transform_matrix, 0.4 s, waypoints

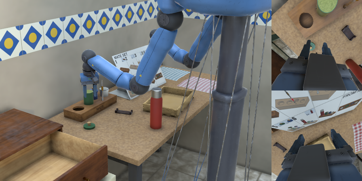R 603 -260 180, 17 -1 -99, -5 -100 0, 94. L 553 292 159, 13 -9 -99, -50 -86 1, 42. Base. Camera -860 1402 866, 65 -67 -36, -72 -69 0
right matrix: 0.984 -0.053 0.169 0.603 -0.052 -0.999 -0.009 -0.260 0.169 0.000 -0.986 0.180; gripper: 0.094
left matrix: 0.854 -0.503 0.132 0.553 -0.495 -0.864 -0.088 0.292 0.158 0.010 -0.987 0.159; gripper: 0.042
base: 0.000 0.000 0.000

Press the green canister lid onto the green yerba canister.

right matrix: 0.984 -0.053 0.170 0.603 -0.052 -0.999 -0.010 -0.260 0.170 0.001 -0.985 0.179
left matrix: 0.977 -0.213 0.003 0.494 -0.213 -0.977 -0.001 0.352 0.003 0.000 -1.000 0.061
